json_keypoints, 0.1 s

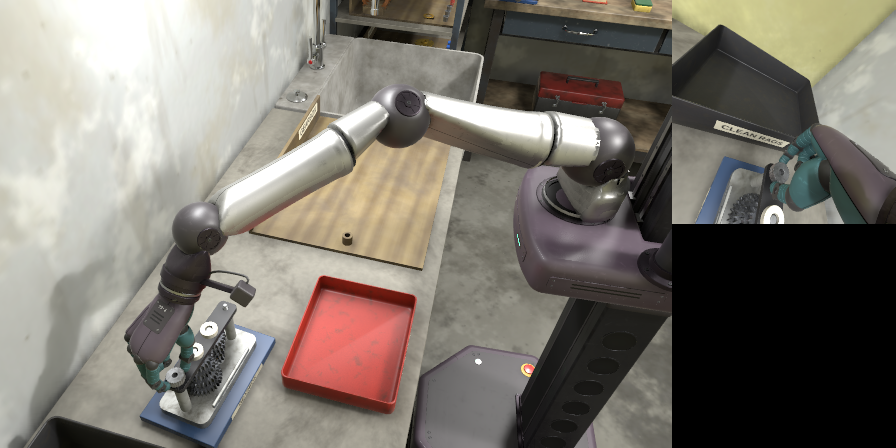R 669 439 990, 0 0 -100, 42 91 0, 14, tips 14 26 125, 15 65 125, 7 45 69, -10 41 62, -22 41 56. Base. Camera 357 810 1697, 13 -72 -68, -98 -20 1
{"arm": {"points": [669.1, 438.7, 1110.3, 661.9, 423.7, 990.3, 676.1, 454.6, 990.4], "thumb": [13.8, 26.0, 124.9], "index": [15.4, 65.5, 125.3], "middle": [6.8, 44.7, 69.4], "ring": [-9.8, 40.7, 61.9], "little": [-21.6, 40.8, 55.5]}, "base": [0.0, 0.0, 0.000]}

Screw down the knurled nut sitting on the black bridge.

{"arm": {"points": [668.9, 438.7, 1110.7, 660.6, 421.3, 990.7, 677.0, 457.0, 990.8], "thumb": [13.9, 22.6, 124.9], "index": [16.0, 69.4, 125.2], "middle": [6.8, 44.7, 69.0], "ring": [-9.9, 41.2, 61.5], "little": [-21.2, 40.9, 55.1]}, "base": [-0.2, 0.0, 0.000]}
